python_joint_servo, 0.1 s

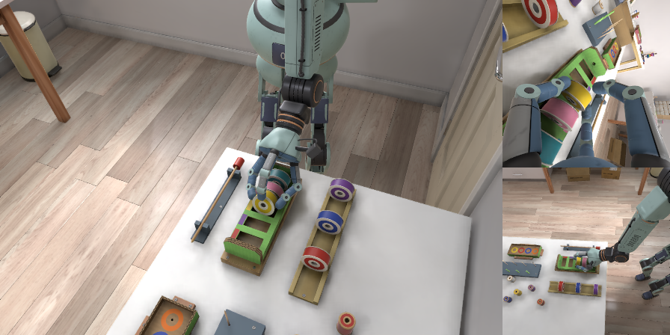R joints -3 47 110 27 -47 52, 636 -44 79, 82 -28 -49, -5 -90 43, 43, tips 0 -35 147, 17 10 142, -29 18 146. Torso joints 278. Camera 1127 25 757, -64 -12 -76, -11 99 -6
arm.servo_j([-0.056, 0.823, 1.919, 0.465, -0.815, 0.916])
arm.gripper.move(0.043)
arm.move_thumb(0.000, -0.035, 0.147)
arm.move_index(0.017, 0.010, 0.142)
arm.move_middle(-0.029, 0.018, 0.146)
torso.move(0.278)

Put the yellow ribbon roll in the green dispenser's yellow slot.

arm.servo_j([-0.041, 0.805, 1.859, 0.522, -0.628, 0.839])
arm.gripper.move(0.028)
arm.move_thumb(0.000, -0.026, 0.145)
arm.move_index(0.018, 0.010, 0.142)
arm.move_middle(-0.022, 0.010, 0.143)
